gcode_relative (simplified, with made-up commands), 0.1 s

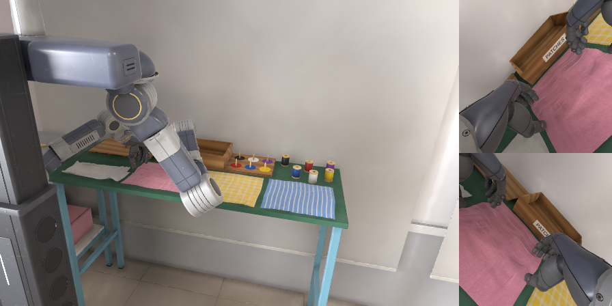R 468 -196 45, 2 0 -100, 97 26 2, 45, tips 15 16 124, 21 77 126, 4 76 125, -12 77 122, -28 78 110. L 470 -5 44, 2 0 -100, -97 26 -2, 46, tips 15 -16 125, 21 -77 126, 4 -77 126, -12 -78 122, -28 -80 110. Base. Camera -639 -610 631, 90 19 -40, 23 -97 4

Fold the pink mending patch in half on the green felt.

T1 G91 G1 X-0.5 Y0.0 Z-2.6 A0.0 B0.0 C0.0 S50.3
T2 G91 G1 X0.2 Y-0.6 Z-1.6 A0.0 B0.0 C0.0 S49.4
